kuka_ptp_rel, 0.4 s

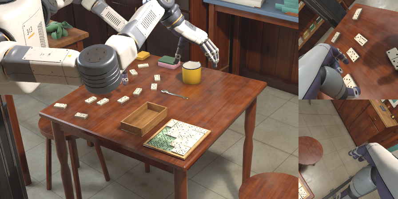R joints 90 14 -76 86 -126 91 -113, 625 17 375, 0 0 -100, 100 0 0, 96, tips 15 -12 123, 21 106 124, 4 106 125, -13 107 122, -28 104 102. L joints 27 84 -64 101 109 -75 -130, 273 433 60, 2 1 -100, 71 70 2, 38, tips 15 -10 124, 15 -83 125, 7 -44 74, -10 -40 66, -22 -39 60. Torso joints 735. Base. Camera 687 -1289 983, -14 86 -49, 99 13 -5

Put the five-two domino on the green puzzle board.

R: PTP_REL {A1 -0.01, A2 -0.03, A3 -0.01, A4 -0.11, A5 0.00, A6 -0.05, A7 -0.06}
L: PTP_REL {A1 -5.26, A2 5.47, A3 -3.50, A4 -4.33, A5 3.11, A6 2.12, A7 -16.08}
L: GRIP(38.4)
